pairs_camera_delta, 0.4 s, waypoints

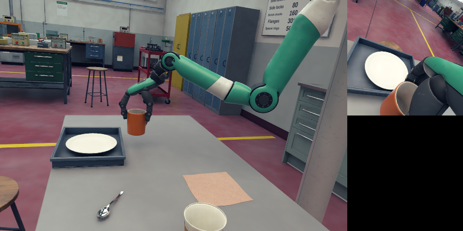R -153 1 1035, -8 95 29, -98 -12 12, 71, tips 22 13 153, 30 103 154, 6 104 155. Camera 457, 10 -95 -29

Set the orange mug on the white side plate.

position x=-148 y=+3 z=-44 rotation rx=+1.8 ry=-22.7 rz=-5.9 grip=-15 thumb thumb_x=+1 thumb_y=+22 thumb_z=-2 index index_x=+0 index_y=-15 index_z=-1 middle middle_x=+0 middle_y=-7 middle_z=-1
